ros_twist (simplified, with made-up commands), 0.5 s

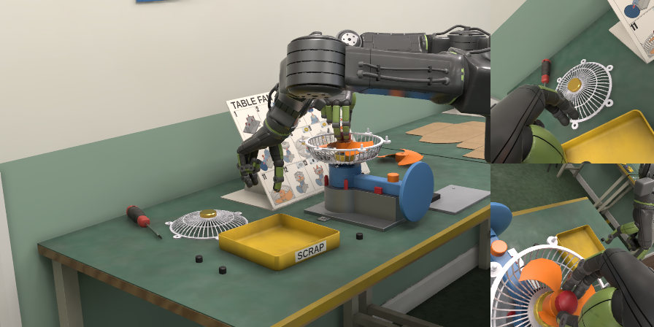R 512 0 195, 0 -1 -100, -39 92 0, 22, tips 15 29 124, 24 66 125, 6 65 125, -10 42 56, -22 42 51. L 529 274 135, 0 -1 -100, -100 -1 0, 54, tips 15 -12 124, 24 -81 125, 6 -81 125, -10 -41 66, -21 -39 59. Base. Camera -455 1348 557, 67 -70 -25, -73 -68 -5

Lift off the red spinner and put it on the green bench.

right_twist: {linear: {x: 0.003, y: 0.002, z: 0.000}, angular: {x: 0.01, y: 0.02, z: 1.11}}
right_gripper: {position: 0.007}
right_thumb: {thumb_x: 0.000, thumb_y: 0.000, thumb_z: 0.000}
right_index: {index_x: 0.000, index_y: 0.000, index_z: 0.000}
right_middle: {middle_x: 0.000, middle_y: 0.000, middle_z: 0.000}
right_ring: {ring_x: 0.000, ring_y: 0.000, ring_z: 0.000}
right_little: {little_x: 0.000, little_y: 0.000, little_z: 0.000}
left_twist: {linear: {x: 0.000, y: 0.001, z: 0.000}, angular: {x: 0.00, y: 0.00, z: 0.00}}
left_gripper: {position: 0.054}
left_thumb: {thumb_x: 0.000, thumb_y: 0.000, thumb_z: 0.000}
left_index: {index_x: 0.000, index_y: 0.000, index_z: 0.000}
left_middle: {middle_x: 0.000, middle_y: 0.000, middle_z: 0.000}
left_ring: {ring_x: 0.000, ring_y: 0.000, ring_z: 0.000}
left_little: {little_x: 0.000, little_y: 0.000, little_z: 0.000}
cmd_vel: {linear: {x: 0.000, y: 0.000}, angular: {z: 0.000}}
